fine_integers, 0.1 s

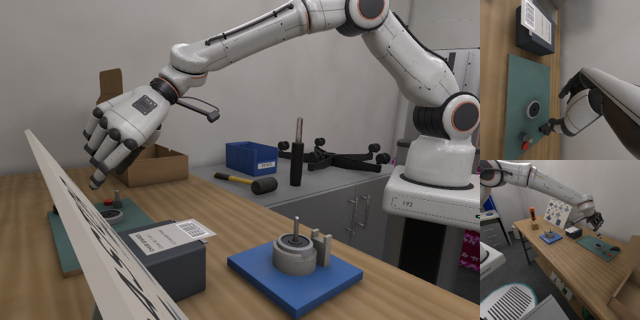R 635 -590 124, 16 -57 -81, 93 37 -8, 40, tips 21 24 177, 21 109 178, 9 61 105, -14 57 94, -30 56 84. Base. Camera 1014 -46 291, -84 -51 -21, -52 85 3
63475,-59018,12406,14340,21785,-5671,4023,2118,2378,17663,2096,10913,17830,882,6148,10540,-1387,5705,9377,-3003,5571,8448,0,0,0

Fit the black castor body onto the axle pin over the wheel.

64495,-64426,11311,15226,20642,-6041,4069,2116,2388,17664,2094,10831,17830,881,6158,10561,-1461,5735,9326,-3046,5560,8387,-13,-20,0
